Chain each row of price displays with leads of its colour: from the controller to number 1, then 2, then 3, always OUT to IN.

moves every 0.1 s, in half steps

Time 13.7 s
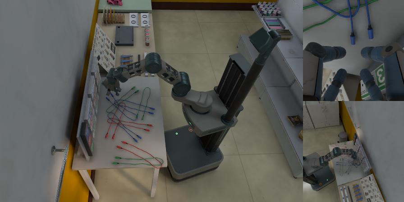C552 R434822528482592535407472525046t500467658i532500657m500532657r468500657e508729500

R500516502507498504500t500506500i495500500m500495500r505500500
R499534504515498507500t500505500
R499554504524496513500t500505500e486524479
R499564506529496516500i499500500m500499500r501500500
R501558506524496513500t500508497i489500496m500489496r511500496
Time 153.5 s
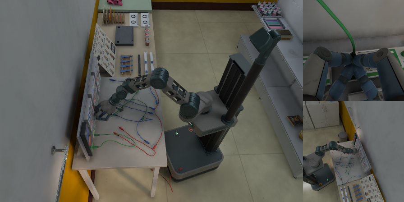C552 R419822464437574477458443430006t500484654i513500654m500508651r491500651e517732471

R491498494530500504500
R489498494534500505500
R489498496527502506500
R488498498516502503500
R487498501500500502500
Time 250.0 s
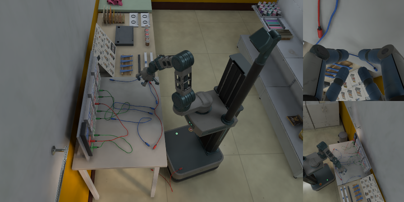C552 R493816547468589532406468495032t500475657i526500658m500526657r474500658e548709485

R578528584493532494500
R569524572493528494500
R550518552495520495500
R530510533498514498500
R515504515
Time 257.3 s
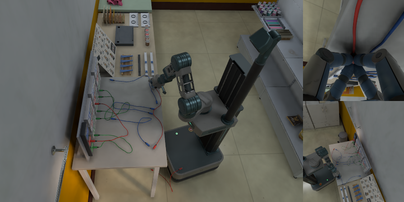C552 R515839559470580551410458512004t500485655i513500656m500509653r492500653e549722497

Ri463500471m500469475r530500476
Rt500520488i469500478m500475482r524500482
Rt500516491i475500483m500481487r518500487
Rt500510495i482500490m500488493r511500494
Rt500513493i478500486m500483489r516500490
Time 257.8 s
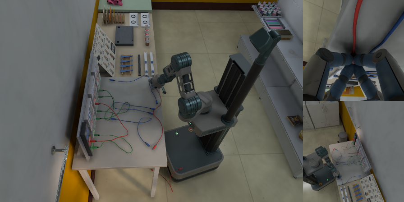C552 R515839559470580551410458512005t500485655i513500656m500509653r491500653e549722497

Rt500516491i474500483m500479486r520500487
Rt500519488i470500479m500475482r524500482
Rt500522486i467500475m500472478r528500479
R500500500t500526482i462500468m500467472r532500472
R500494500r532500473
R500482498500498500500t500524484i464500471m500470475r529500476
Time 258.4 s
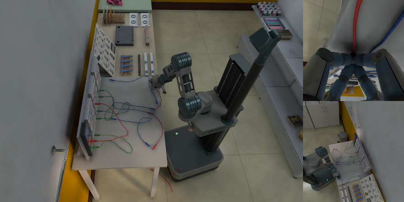C552 R515839559470580551410458512004t500485655i513500656m500508653r492500653e549722497

R501466496500494500500t500519489i471500480m500477483r523500484
R502446492500488500500t500513493i478500486m500484489r515500490
R500428490500482502500t500511494i482500489m500488492r511500493
R501414488500476502500t500512494i480500488m500485491r514500491
R499406484502472500500t500515491i476500484m500481487r518500487
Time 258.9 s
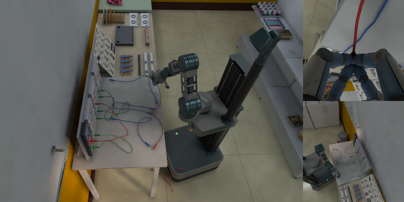C552 R515821556462580546409458499005t500485655i513500656m500509654r491500653e557714487

R496398481502470500500t500518489i472500480m500477483r522500484
R492394478502470502500t500521487i468500477m500473480r526500481
R489392475501470504500t500523485i465500473m500470476r529500477
R487392473501470504500t500526482i462500468m500467472r532500473e508484442
R481396472502468502500
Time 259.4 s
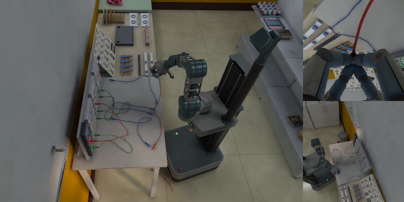C552 R512794549449578536414456474004t500485655i513500656m500508653r492500653e564708469

R471406473502468502500
R457420470501470504500m500468473
R439436469499472504500
R419456467500474502500
R405470466500474500500
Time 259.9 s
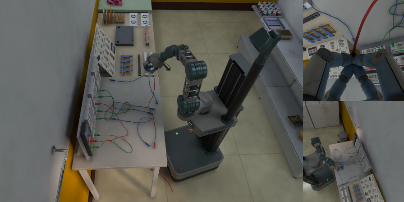C552 R497777541441577523424455453004t500485655i513500656m500508653r492500653e563707465

R397482464500474502500t500524485i464500472m500470476r529500477
R397496464500476502500t500524484i463500471m500469475r530500476
R397514464500478500500t500526483i462500469m500468473r531500474
R398530462500480500500
R400548462500482498500
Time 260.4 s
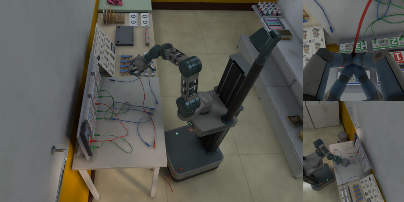C552 R470779530438578510434456439004t500485655i513500656m500508653r492500653e557709473

R402562463500484498500
R402568461500484498500
R402572461498484498500
R402572461500484498500
R402572463500484498500
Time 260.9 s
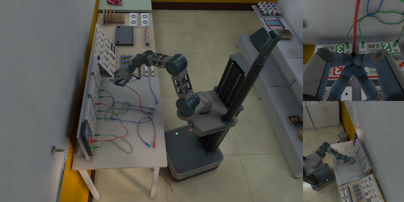C552 R447795520440580501442457431004t500485655i513500656m500508653r492500653e540715483

R407566464500484498500
R421558469500486498500
R439546477500490498500
R458532485500494500500
R477518493
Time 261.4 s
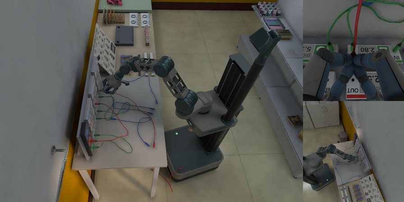C552 R427809512442581494449458425004t500485655i513500656m500508653r492500653e524725489

Rt500524485i464500472m500470476r529500477
R498500500t500519489i471500479m500476483r523500484
Rt500513492i478500486m500484489r515500490
R500500502t500511494i482500489m500488492r511500493
hold
hold
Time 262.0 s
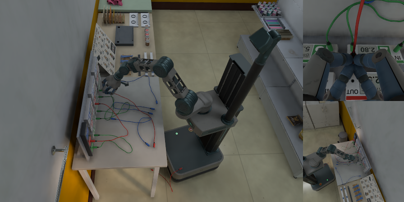C552 R427810512442581494449458425006t500485655i513500656m500510654r491500653e523726489

hold
R502500500
hold
hold
hold
R492484500502498502500
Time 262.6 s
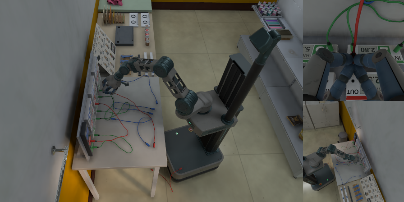C552 R427810512442581494449458425006t500485655i513500656m500510654r491500653e523726489

R482470498501496506500
R474462497500496508500e500504498
R470464498500498508500
R472476496
R478492497499500504500
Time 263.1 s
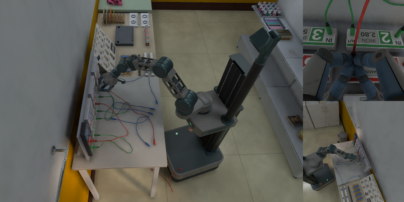C552 R420802511437578493454456423006t500485655i513500656m500510654r491500653e522726489

R484498501499500504500
R488494499499500506500
R486490499t500512494i480500488m500485491r514500491
R482492498497500503500t500515491i476500484m500481487r518500487
R482496500489500502500t500518489i472500480m500477483r522500484
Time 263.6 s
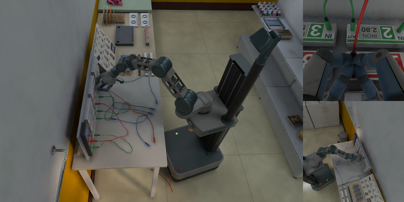C552 R418801511436576492454453424006t500485655i514500656m500509653r491500653e520727490

R483498503481498502500t500521487i468500476m500473480r526500481
R485498505477498503500t500523485i465500473m500470477r529500478
R489500504479500502500t500526482i461500468m500467472r532500473
R492496500497500503500m500467473r531500474
R491496494518500504500
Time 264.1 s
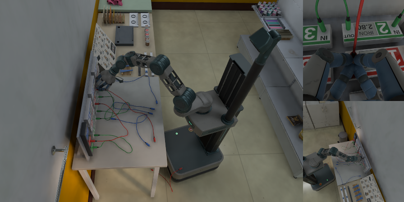C552 R417801512436575483454445430005t500485655i513500656m500509653r492500653e518729497

R491496492530500504500
R492496490534500505500
R491496494525500505500
R489496496516500503500
R488496499500500502500
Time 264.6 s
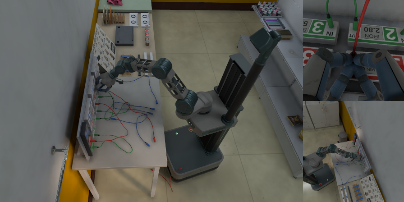C552 R417801511436577498455460421005t500485655i513500656m500508653r492500653e520727487

R487496501489500502500
R487496501489498504500
R487496501493498503500
R488496499497500503500
hold
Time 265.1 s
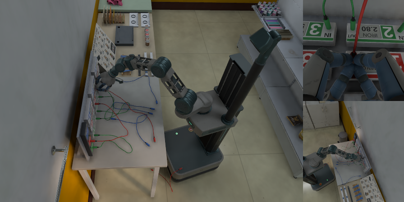C552 R417801511436577493454454424005t500485655i514500656m500508653r492500653e519728490

hold
R492496500
R498498500
R502498500
R506500501
R508500500
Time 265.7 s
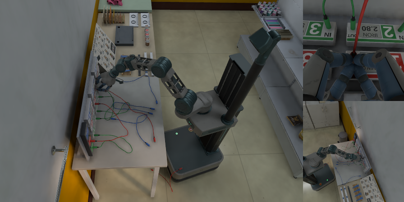C552 R417801511435576493455454423005t500485655i513500656m500508653r492500653e520727490

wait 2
R504498501
Rt500525483i462500469m500468473
R502500500t500518489i472500479m500478483r521500484
Rt500502497i493500494m500499497r501500498
Rt500491502i510500501m500515504r485500504
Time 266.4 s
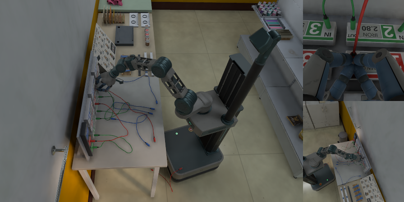C552 R417801511435575493455454423007t500484655i514500655m500510653r490500653e520727490

R502498500t500489503i513500502m500516505r483500505
R504498501t500488503i515500503m500514504
R502496500i512500502m500511503r486500504
R504490499t500499500i503500501m500510503r487500504
R515484499i499500500m500510503r487500504
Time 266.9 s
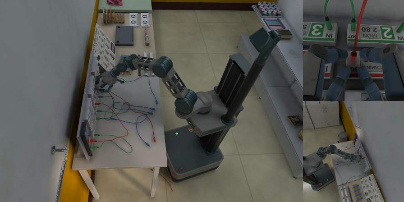C552 R419799512435576493455454424033t500473658i528500658m500525657r477500656e522726489

R529480498500498500500t500502500i497500500r488500504
R542478495500496498500m500502501
R560482486500490498500m500497500r502500500
R574490471501480496500m500496499r505500499
R584504450502468492500r506500498
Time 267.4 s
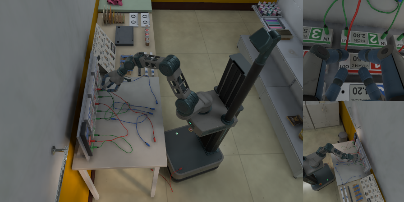C552 R433795507437577487462455419034t500474658i526500658m500527658r472500659e531720486

R589518435502458490500
R594528422502450490500
R599532419502448490500
R599532417504446489500
R598532414506446489500
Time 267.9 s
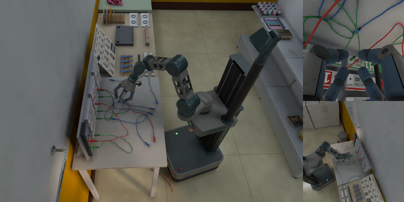C552 R459803487454582466497461408033t500474658i526500658m500526658r474500657e540715482

R598534414506446491500e529498467
R598534414506446491500
R600532415508446491500
R597534416508448491500
R598534414509448494500
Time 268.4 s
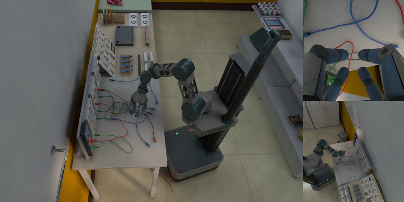C552 R485812464478587456538466414033t500474658i526500658m500526658r474500657e548714472

R598532414509448494500
R598530414511446494500
R595530418511448496500
R588528425509454498500
R575524436507460497500
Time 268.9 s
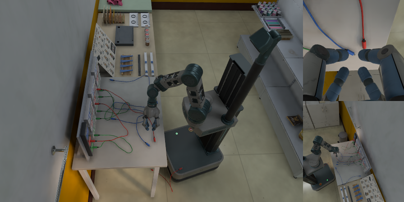C552 R510820444500591459571471436033t500474658i526500658m500526658r474500657e558712460

R555518454506472499500
R535512471504482499500
R515504485
R505502495500496498500
R500500500
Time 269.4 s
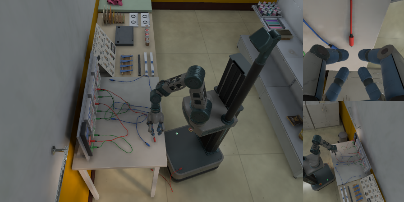C552 R517822438505592462578472444033t500474658i526500658m500526658r474500657e562711456

R500500500500500500500
hold
R498508500496500501500
R497522497488500499500
R495542495476500497500
R493560492468500497500
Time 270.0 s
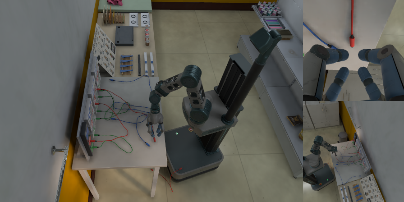C552 R516826437506589454578467447033t500474658i526500658m500526658r474500657e555714460

R495562493470500498500
R497550495480500498500
R498536498490500500500
R500528500
R500518500
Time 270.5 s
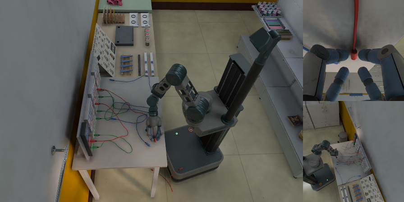C552 R515838436508580440578458453033t500474658i526500658m500526658r474500657e539723471

R500508500
hold
Rt500505501i495500501m500494500r506500500
Rt500510501i490500501m500488500r512500500
Rt500508500i493500500m500491500r509500500
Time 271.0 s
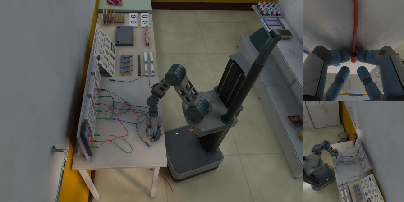C552 R515839436507580440578458453026t500478657i522500657m500524658r476500657e539724472

Rt500510494i484500491m500483491r516500491
Rt500519486i470500478m500471479r528500480
Rt500522485i465500474m500469476r530500477
Rt500517490i473500483m500481487r519500488
Rt500511495i482500490m500490494r510500495
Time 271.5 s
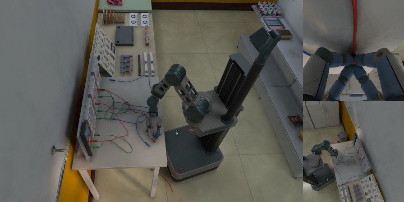C552 R515840436507580441578458453004t500486654i514500655m500508652r491500652e539724472

Ri483500491m500490495
hold
Rm500489494
hold
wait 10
R500496500
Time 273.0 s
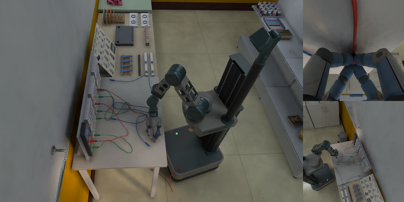C552 R515839436507580441578458453005t500485655i514500655m500509653r490500653e539724472

R500488500
R501470504500506500500
R502452509502514500500
R501430513502524500500e577456475
R499414512502534498500t500512494i481500488m500487491r513500492e598456463
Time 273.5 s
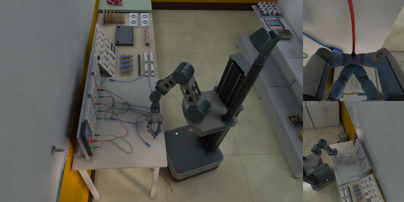C552 R515827438499581441571459443005t500485655i514500655m500509653r490500653e549717468

R493402513502542498500t500514492i477500485m500482488r517500489e604456454
R485396513502550498500t500517490i473500481m500479485r521500486e603462450
R473392513500556500500t500520488i469500478m500475482r524500483
R465390511498558500500t500522485i465500473m500472478r528500478
R455400509496560499500t500525483i462500469m500469474r530500475
